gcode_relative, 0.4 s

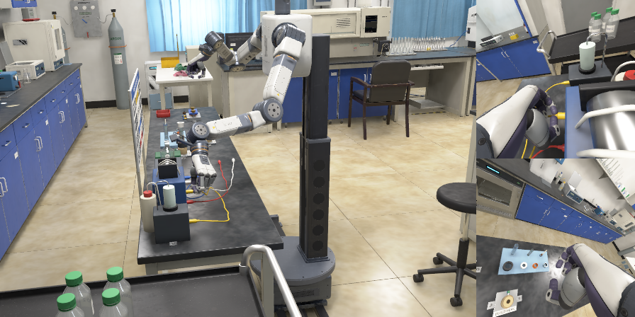R 432 -288 335, 1 0 -100, 84 -55 0, 12, tips 17 28 107, 18 66 108, 6 44 74, -10 40 66, -21 39 60. L 523 662 89, 31 14 -94, 40 -92 -1, 0, tips 13 -39 106, 19 -53 107, 7 -45 63, -10 -42 57, -22 -41 51. Base. Camera 589 2204 725, -14 -94 -32, -99 15 -3

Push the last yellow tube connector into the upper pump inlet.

T1 G91 G1 X3.8 Y-0.3 Z-1.7 A0.1 B0.2 C0.0 S12.4
T2 G91 G1 X-2.6 Y0.6 Z-0.2 A0.0 B0.2 C-1.4 S0.0
T2 M100 (thumb) 0.0 -1.0 -0.2
T2 M100 (ring) -0.1 -1.1 -1.1
T2 M100 (little) -0.4 -1.0 0.2
